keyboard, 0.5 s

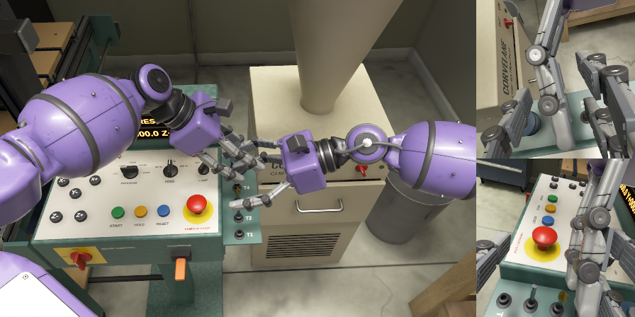R -6 555 394, -92 38 -5, -5 1 100, 96. L 10 555 454, 66 75 3, 4 0 -100, 56. Camera 1534, 0 78 63, 100 0 0

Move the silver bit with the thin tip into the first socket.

R> a1 f34 w21 L> a1 f33 w21 x1
